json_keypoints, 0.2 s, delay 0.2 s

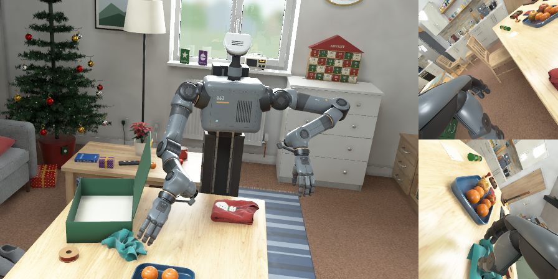R 733 -355 69, 0 -41 -91, 97 -22 10, 39, tips 16 19 124, 26 75 125, 6 75 125, -15 75 121. L 474 252 152, -1 0 -100, -100 -9 1, 80, tips 17 1 124, 28 -95 125, 6 -95 125, -17 -95 121. Base. Camera 2046 -319 917, -94 11 -34, 9 99 7
{"right": {"points": [732.5, -305.9, 178.2, 704.1, -348.3, 65.5, 761.8, -361.3, 71.6], "thumb": [16.4, 18.9, 123.8], "index": [26.0, 74.5, 124.8], "middle": [5.6, 75.2, 124.8], "ring": [-15.1, 74.9, 121.3]}, "left": {"points": [475.6, 252.2, 272.2, 424.3, 247.2, 152.9, 523.9, 256.4, 151.5], "thumb": [16.8, 1.5, 123.7], "index": [28.0, -95.0, 124.5], "middle": [5.6, -95.1, 124.7], "ring": [-16.9, -95.1, 121.1]}, "base": [0.0, 0.0, 0.000]}

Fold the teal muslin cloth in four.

{"right": {"points": [741.1, -320.5, 171.0, 707.2, -355.7, 57.2, 766.6, -370.4, 60.5], "thumb": [16.4, 17.9, 123.8], "index": [26.0, 75.5, 124.8], "middle": [5.6, 76.2, 124.8], "ring": [-15.1, 75.9, 121.3]}, "left": {"points": [475.8, 251.9, 272.2, 424.4, 246.9, 152.9, 524.0, 256.0, 151.5], "thumb": [16.9, 1.4, 123.8], "index": [28.4, -95.1, 124.5], "middle": [5.6, -95.4, 124.6], "ring": [-17.4, -95.5, 121.0]}}
